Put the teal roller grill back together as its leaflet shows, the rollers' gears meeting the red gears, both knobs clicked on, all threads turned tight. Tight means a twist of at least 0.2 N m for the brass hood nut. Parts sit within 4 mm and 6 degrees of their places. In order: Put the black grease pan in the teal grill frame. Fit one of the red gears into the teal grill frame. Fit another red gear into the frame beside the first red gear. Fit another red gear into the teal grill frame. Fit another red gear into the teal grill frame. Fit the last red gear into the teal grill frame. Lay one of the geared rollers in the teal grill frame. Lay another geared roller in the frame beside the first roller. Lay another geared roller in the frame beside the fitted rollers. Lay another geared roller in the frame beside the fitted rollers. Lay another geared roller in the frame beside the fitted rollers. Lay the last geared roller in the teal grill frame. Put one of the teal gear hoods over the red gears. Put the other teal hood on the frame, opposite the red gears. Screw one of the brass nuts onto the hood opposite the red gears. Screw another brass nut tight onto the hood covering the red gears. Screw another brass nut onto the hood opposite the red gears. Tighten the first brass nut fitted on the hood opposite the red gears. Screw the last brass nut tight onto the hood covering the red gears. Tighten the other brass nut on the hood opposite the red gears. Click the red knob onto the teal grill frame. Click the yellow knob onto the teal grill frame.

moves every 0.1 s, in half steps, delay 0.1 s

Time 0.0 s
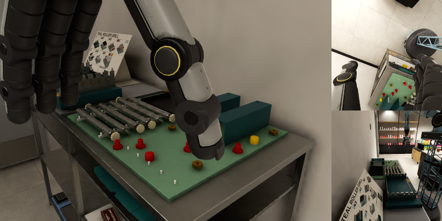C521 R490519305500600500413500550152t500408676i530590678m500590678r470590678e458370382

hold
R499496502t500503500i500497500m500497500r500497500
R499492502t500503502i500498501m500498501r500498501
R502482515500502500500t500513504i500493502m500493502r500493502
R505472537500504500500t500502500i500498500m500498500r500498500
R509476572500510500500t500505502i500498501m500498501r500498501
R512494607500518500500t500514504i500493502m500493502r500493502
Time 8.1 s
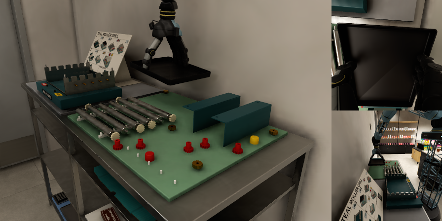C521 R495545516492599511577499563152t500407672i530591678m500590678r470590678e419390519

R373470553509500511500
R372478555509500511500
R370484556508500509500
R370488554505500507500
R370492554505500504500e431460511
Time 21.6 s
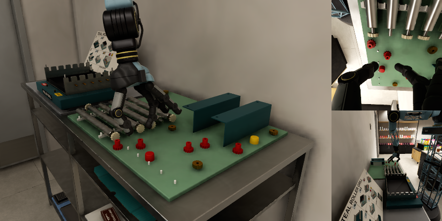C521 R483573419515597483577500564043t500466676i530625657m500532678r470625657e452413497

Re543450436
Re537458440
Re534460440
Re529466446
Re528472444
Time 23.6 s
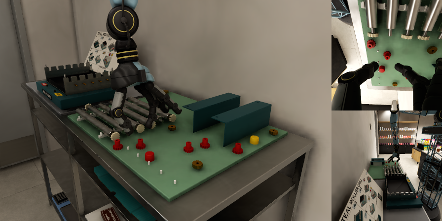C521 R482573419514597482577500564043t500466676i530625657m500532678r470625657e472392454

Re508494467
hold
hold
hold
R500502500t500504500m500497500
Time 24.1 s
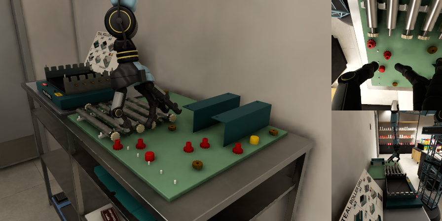C521 R482573419514597482577500564043t500466676i530625657m500532678r470625657e473392450

R500508500t500507500m500494500
R500524500t500510500m500490500
R500538503t500512500m500489500
R500546503502500501500t500502500m500498500
R500544503t500505498i500497502m500494498r500497503
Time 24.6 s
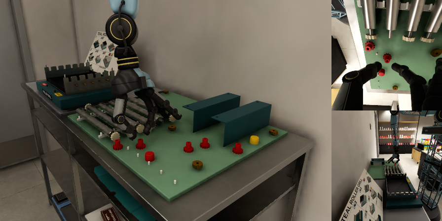C521 R483580419514597483577500564021t500477676i530625657m500521678r470625657e474398450

R498532499t500502500i500501500m500498500r500499500
R500516500t500505500m500496500
Rm500497501
Rt500502499i500500501m500498499
Rt500505498i500495504m500492497r500502498
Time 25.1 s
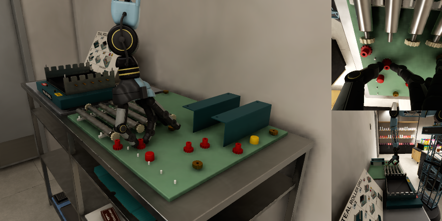C521 R483585419514598483577500564014t500480676i530625656m500518678r470619662e474403450

Rt500508497i500493506m500487495r500498501
Ri500489509r500495504
Ri500493505r500494504
Ri500495503r500496503
R500496500i500498501r500498501
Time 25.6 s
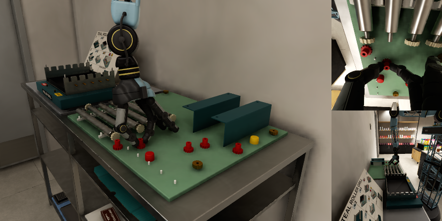C521 R483585419514598483577500564011t500481675i530608670m500516677r470608670e474403450

R499488502i500501499
R498466506503498503500i500503498r500501499
R494444516510496506500
R488438535521494513500
R479446554528490519500
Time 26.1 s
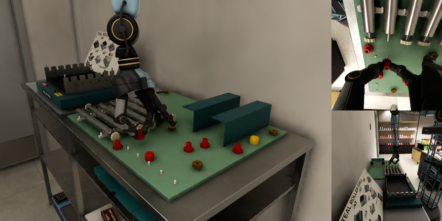C521 R481575423510599490575499566011t500481675i530604673m500516677r470604673e474391441

R479460564532488521500
R479476564532488521500
R478488561534488519500
R480492562535488520500
R480494562538488520500e494542353
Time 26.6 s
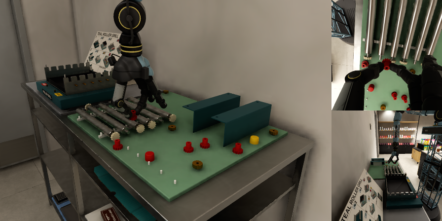C521 R475569440493598517568493573011t500481675i530605672m500516677r470604673e475387409

R478496564541488520500e490558360
R479498569544488520500e486574368
R475498577550486522500e482596375
R470498588560484526500e480620389
R467498601568484528500e485638420
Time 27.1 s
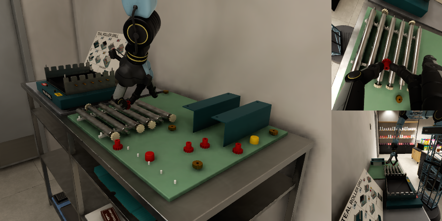C521 R468568459470581550562476575011t500481675i530605672m500516677r470604673e472406380

R463498611573486527500e489648464
R462500619572488524500e498648511
R460502624571490522500e503642554
R456504632562492520500e502638574
R455502636549496517500e494624570
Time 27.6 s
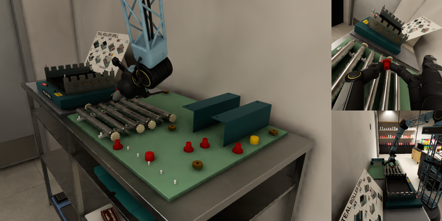C521 R458567490450534580561448560011t500481675i530605672m500516677r470604673e472440386

R450506632533498511500
R450510624517500505500
R453512605507502501500
R460512579
R469508550
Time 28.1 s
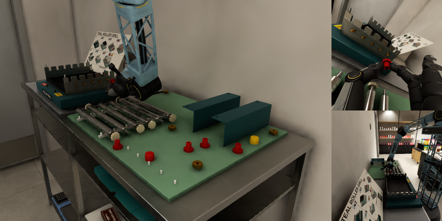C521 R446569519448518583563443552011t500481675i530605672m500516677r470604673e470458400

R483502525
R492502509
hold
hold
hold
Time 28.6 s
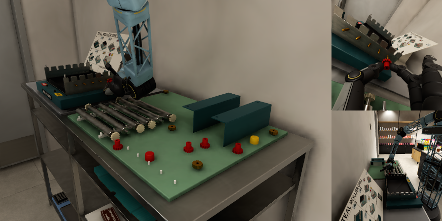C521 R444569522448518584564443552011t500481675i530605672m500516677r470604673e470459401

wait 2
R499500502
R498500506
R494500513502502501500
R488500519502504501500
R484500521503504500500
R483498522
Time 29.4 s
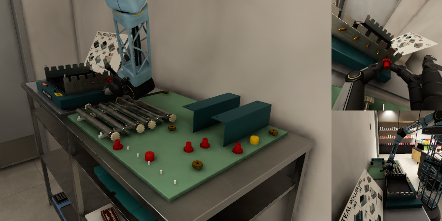C521 R442569525450517585565443550011t500481675i530605672m500516677r470604673e469462401

R482500524
R482500524
R485500517
R492498509
hold
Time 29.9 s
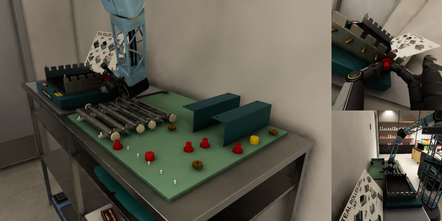C521 R438569530450517585565442550011t500481675i530605672m500516677r470604673e469463403

hold
hold
R500500500t500504499i500502499m500495499r500502499
Rt500499500i500501500m500499500r500501500
R499500502m500501500
Rt500499500
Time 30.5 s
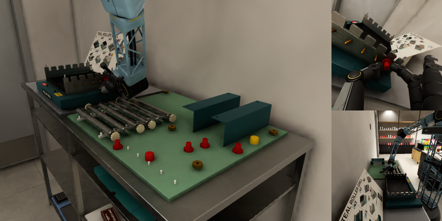C521 R438569530450517585565442549013t500481675i530606672m500517678r470604673e469464403

Rt500499500r500499501
R500500500t500498500i500502499m500501500r500500501
Rt500499500i500503498r500501499
R501500498t500496500m500504500r500502498
R504500495t500492500i500510493m500508500r500513492
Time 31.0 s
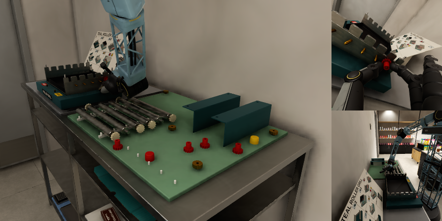C521 R438569530450517585565442549016t500479675i530606671m500518677r470600675e469464403

R513500485t500489500i500513490m500512500r500520486
R522496472t500490500i500513490m500510500
R536488450497500497500i500509492r500510492
R548482433497500492500i500508493r500505496
R561480413493502483500i500505496m500502500r500505496e512430447
